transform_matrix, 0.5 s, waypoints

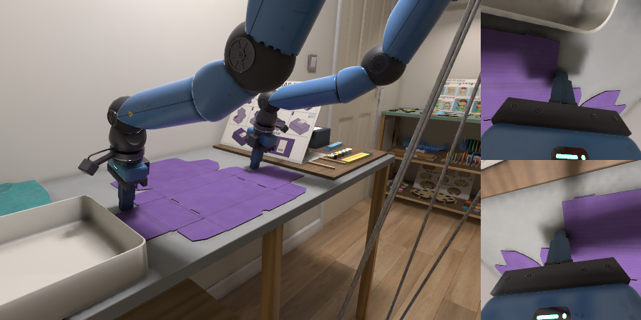R 586 -142 14, 26 0 -97, -97 0 -26, 0. L 588 303 14, 26 0 -96, 96 0 26, 0. Base. Camera -54 569 311, 68 -68 -28, -71 -71 0
right matrix: 0.003 -0.966 0.259 0.586 -1.000 -0.003 0.002 -0.142 -0.002 -0.259 -0.966 0.014; gripper: 0.000
left matrix: 0.002 0.964 0.265 0.588 1.000 -0.002 0.001 0.303 0.001 0.265 -0.964 0.014; gripper: 0.000
base: 0.000 0.000 0.000

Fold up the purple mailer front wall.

right matrix: 0.003 -0.966 0.257 0.535 -1.000 -0.003 0.002 -0.140 -0.002 -0.257 -0.966 0.023
left matrix: 0.003 0.967 0.253 0.538 1.000 -0.003 0.000 0.301 0.001 0.253 -0.967 0.023; gripper: 0.040
